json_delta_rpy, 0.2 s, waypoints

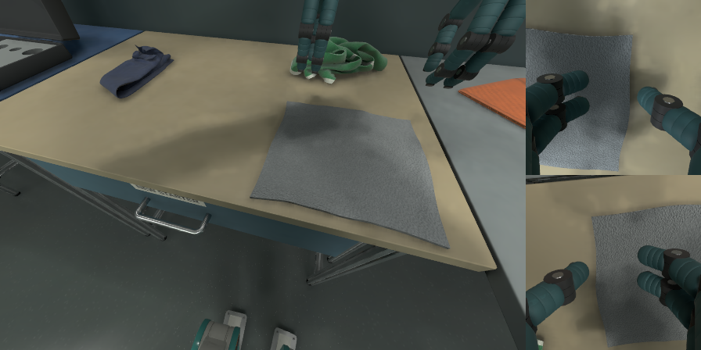R 518 -162 258, -6 0 -100, -100 3 6, 38, tips 0 -28 145, 12 27 147, -12 27 147. L 526 27 253, -7 0 -100, 100 -1 -7, 38, tips 0 28 145, 12 -27 147, -12 -27 146. Base. Head 15 54. Camera 179 19 374, 57 15 -81, 26 -97 0

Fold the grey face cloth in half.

{"right": {"position": {"x": 1.6, "y": 5.6, "z": -61.3}, "rotation": {"roll": -0.1, "pitch": -0.1, "yaw": 0.0}, "thumb": {"thumb_x": 0.0, "thumb_y": -0.1, "thumb_z": 0.0}, "index": {"index_x": 0.0, "index_y": 0.1, "index_z": -0.1}, "middle": {"middle_x": 0.0, "middle_y": 0.1, "middle_z": -0.1}}, "left": {"position": {"x": -2.0, "y": 3.9, "z": -62.5}, "rotation": {"roll": -0.1, "pitch": 0.0, "yaw": 0.0}, "thumb": {"thumb_x": 0.0, "thumb_y": -0.3, "thumb_z": 0.1}, "index": {"index_x": 0.0, "index_y": -0.4, "index_z": 0.1}, "middle": {"middle_x": 0.0, "middle_y": -0.5, "middle_z": 0.5}}, "base": {"forward": -0.2, "left": -0.6, "turn_left": 0.0}, "head": {"pan": 0.0, "tilt": -1.0}}
